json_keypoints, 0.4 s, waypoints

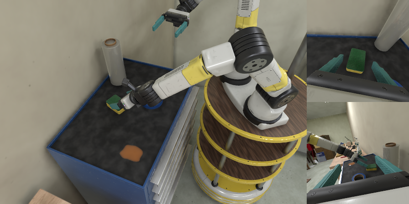R 451 -236 265, 71 69 -13, 70 -72 1, 110. L 721 -38 74, 43 -64 -64, -83 -56 0, 93. Camera 713 698 819, -13 -67 -73, -97 24 -5
{"right": {"points": [365.4, -319.3, 280.5, 405.6, -189.8, 264.7, 496.2, -283.0, 266.1]}, "left": {"points": [669.8, 38.1, 150.7, 674.5, -69.8, 73.8, 768.1, -6.4, 73.6]}}

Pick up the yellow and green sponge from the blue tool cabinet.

{"right": {"points": [365.1, -319.3, 280.7, 405.1, -189.8, 264.9, 495.8, -282.9, 266.3]}, "left": {"points": [675.6, 33.4, 148.6, 678.8, -74.3, 71.3, 772.9, -11.7, 70.5]}}
